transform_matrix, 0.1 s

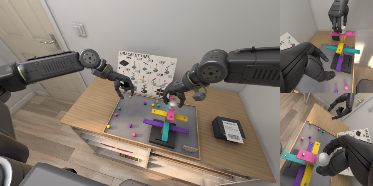R 434 -37 309, -6 -18 -98, 32 93 -19, 39, tips 13 13 105, 20 65 106, 5 65 105, -8 34 54, -18 34 48. L 435 161 299, -38 -32 -87, -64 77 -1, 17, tips 13 -19 105, 13 -61 106, 5 -36 62, -8 -34 56, -18 -33 50. Base. Camera 131 21 674, 65 17 -74, 26 -97 0
right matrix: -0.946 0.320 -0.055 0.434 0.324 0.929 -0.179 -0.037 -0.006 -0.187 -0.982 0.309; gripper: 0.039; thumb: 0.013 0.013 0.105; index: 0.020 0.065 0.106; middle: 0.005 0.065 0.105; ring: -0.008 0.034 0.054; little: -0.018 0.034 0.048
left matrix: -0.667 -0.641 -0.381 0.435 -0.553 0.768 -0.323 0.161 0.500 -0.005 -0.866 0.299; gripper: 0.017; thumb: 0.013 -0.019 0.105; index: 0.013 -0.061 0.106; middle: 0.005 -0.036 0.062; ring: -0.008 -0.034 0.056; little: -0.018 -0.033 0.050
base: 0.000 0.000 0.000

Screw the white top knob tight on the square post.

right matrix: -0.974 -0.224 0.031 0.434 -0.226 0.959 -0.171 -0.037 0.009 -0.174 -0.985 0.308; thumb: 0.013 0.014 0.105; index: 0.021 0.065 0.106; little: -0.018 0.034 0.049
left matrix: -0.667 -0.640 -0.382 0.435 -0.552 0.768 -0.324 0.161 0.500 -0.005 -0.866 0.299; thumb: 0.013 -0.018 0.105; middle: 0.005 -0.036 0.063
